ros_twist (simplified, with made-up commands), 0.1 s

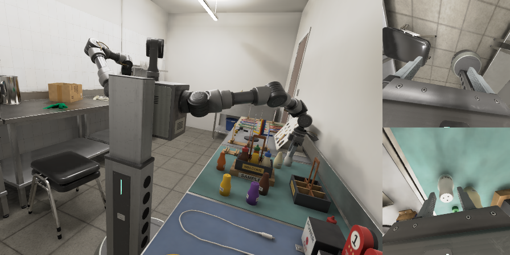R 390 -756 78, -1 14 -99, -100 -2 0, 52. L 416 477 236, 0 0 -100, 0 -100 0, 110. Base. Camera -811 -558 462, 90 33 -27, 37 -92 10

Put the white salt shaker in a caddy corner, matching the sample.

right_twist: {linear: {x: 0.000, y: 0.000, z: 0.000}, angular: {x: 0.00, y: 0.00, z: 0.00}}
right_gripper: {position: 0.052}
left_twist: {linear: {x: 0.000, y: 0.000, z: 0.000}, angular: {x: 0.00, y: 0.00, z: 0.00}}
left_gripper: {position: 0.110}
cmd_vel: {linear: {x: 0.000, y: 0.000}, angular: {z: 0.00}}
